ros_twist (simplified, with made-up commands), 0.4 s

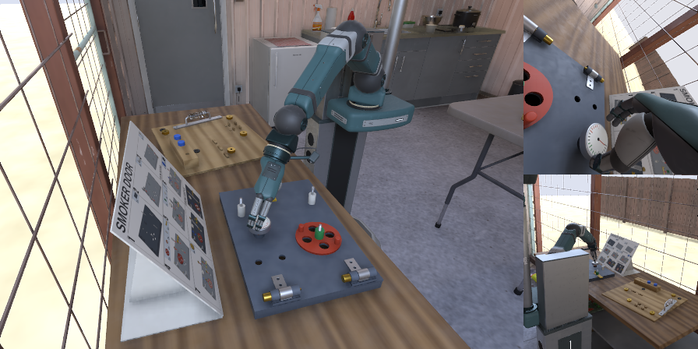R 516 -596 91, -10 -23 -97, 81 -59 6, 61, tips 15 9 124, 23 85 125, 7 85 125. Base. Camera 1078 -796 581, -80 29 -53, 33 94 1

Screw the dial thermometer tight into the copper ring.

twist: {linear: {x: 0.001, y: 0.003, z: -0.048}, angular: {x: -0.06, y: 0.17, z: 0.22}}
gripper: {position: 0.061}
thumb: {thumb_x: 0.000, thumb_y: 0.000, thumb_z: 0.000}
index: {index_x: 0.000, index_y: 0.000, index_z: 0.000}
middle: {middle_x: 0.000, middle_y: 0.000, middle_z: 0.000}
cmd_vel: {linear: {x: 0.000, y: 0.000}, angular: {z: 0.000}}
